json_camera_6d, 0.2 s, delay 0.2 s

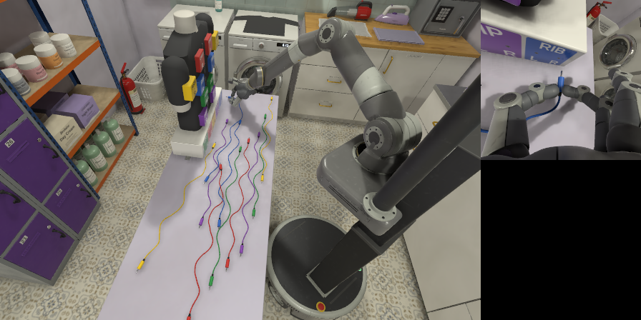R -49 -362 1391, -56 14 82, 16 -95 27, 4, tips 0 -15 158, 30 95 176, 0 12 161, -30 95 177. Base. Camera 887, 3 -64 -76
{"arm": {"position": [-0.049, -0.362, 1.391], "rotation": [-0.816, -0.280, -0.506, 0.156, -0.949, 0.274], "gripper": 0.004, "thumb": [0.000, -0.015, 0.158], "index": [0.030, 0.095, 0.176], "middle": [0.000, 0.012, 0.161], "ring": [-0.030, 0.095, 0.177]}, "base": [0.000, 0.000, 0.000]}

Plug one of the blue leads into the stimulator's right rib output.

{"arm": {"position": [-0.061, -0.358, 1.394], "rotation": [-0.800, -0.243, -0.549, 0.114, -0.959, 0.258], "gripper": 0.000, "thumb": [0.000, 0.002, 0.147], "index": [0.030, 0.094, 0.177], "middle": [0.000, -0.014, 0.143], "ring": [-0.030, 0.094, 0.176]}, "base": [0.000, 0.000, 0.000]}
